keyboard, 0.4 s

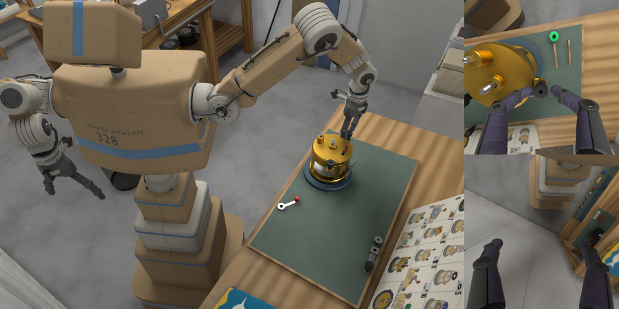R -483 714 543, 0 100 0, 99 0 -16, 126, tips 0 -74 146, 0 74 147. L 328 829 834, 0 100 0, 66 0 75, 29, tips 0 24 146, 0 -22 146. Base. Camera 999, -6 74 67, 100 8 0

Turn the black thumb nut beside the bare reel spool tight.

L> q49 x1
